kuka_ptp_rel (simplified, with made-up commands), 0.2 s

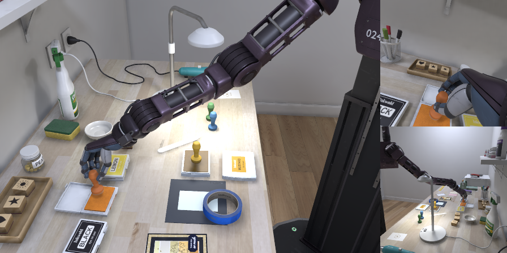R joints 38 22 -12 42 -5 -38 75, 650 -372 93, 41 14 -90, 51 -86 10, 18, tips 13 25 104, 18 55 105, 3 55 105, -10 49 103, -23 51 92. Torso joints 769. Camera 882 260 672, -54 -63 -57, -76 65 0

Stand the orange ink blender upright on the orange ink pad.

PTP_REL {A1 -0.24, A2 0.03, A3 0.04, A4 0.51, A5 0.00, A6 -0.28, A7 0.04}
GRIP(2.7)
